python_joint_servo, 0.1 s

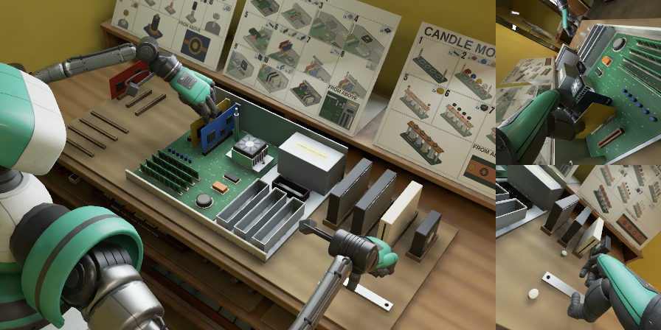R joints -31 73 49 106 78 -64 3, 460 -507 59, 0 -1 -100, 100 0 0, 18, tips 17 24 107, 17 70 107, 6 44 74, -10 40 66, -21 39 59. L joints 89 35 -71 81 99 -58 -57, 624 42 103, 38 -8 -92, 1 100 -9, 0, tips 14 -40 124, 24 -53 126, 6 -54 126, -10 -43 55, -22 -42 50. Torso joints 212. Base. Camera -251 -771 1026, 58 45 -68, 61 -79 0
right.servo_j([-0.539, 1.280, 0.862, 1.844, 1.353, -1.115, 0.051])
right.gripper.move(0.018)
right.move_thumb(0.017, 0.024, 0.107)
right.move_index(0.017, 0.070, 0.107)
right.move_middle(0.006, 0.044, 0.074)
right.move_ring(-0.010, 0.040, 0.066)
right.move_little(-0.021, 0.039, 0.059)
left.servo_j([1.558, 0.608, -1.247, 1.407, 1.727, -1.012, -1.000])
left.gripper.move(0.000)
left.move_thumb(0.014, -0.040, 0.124)
left.move_index(0.024, -0.053, 0.126)
left.move_middle(0.006, -0.054, 0.126)
left.move_ring(-0.010, -0.043, 0.055)
left.move_little(-0.022, -0.042, 0.050)
torso.move(0.212)
base.move(0.000, 0.000, 0.000)

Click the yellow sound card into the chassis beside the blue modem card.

right.move_thumb(0.017, 0.023, 0.107)
right.move_index(0.017, 0.070, 0.108)
right.move_little(-0.021, 0.039, 0.060)
left.servo_j([1.561, 0.607, -1.246, 1.406, 1.726, -1.015, -0.998])
left.gripper.move(0.002)
left.move_thumb(0.014, -0.037, 0.124)
left.move_index(0.023, -0.054, 0.126)
left.move_middle(0.006, -0.056, 0.126)
left.move_ring(-0.010, -0.044, 0.055)
left.move_little(-0.021, -0.042, 0.050)
base.move(0.000, 0.000, 0.001)
